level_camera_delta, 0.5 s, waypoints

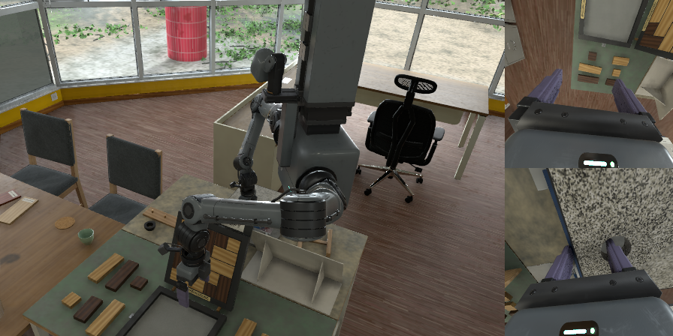R 40 1277 1532, 1 100 2, 44 -2 90, 62. L -115 941 782, 0 100 0, 46 0 89, 94. Base. Camera 1413, 3 55 83, 100 -5 0

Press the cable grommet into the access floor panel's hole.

R488449501501499502500 L500500500
